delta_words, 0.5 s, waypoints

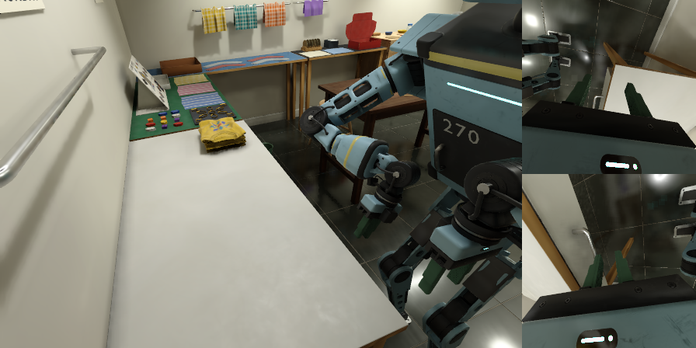R 267 603 552, -39 91 -13, 86 41 29, 23. L 301 446 289, -12 99 -5, -94 -13 -32, 61. Base. Camera 1349, -3 56 83, 100 5 0

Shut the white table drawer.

R left 5 up 59 away 23 tipaway 2 tipright 6 open 15 L right 0 tipaway 0 B500500500
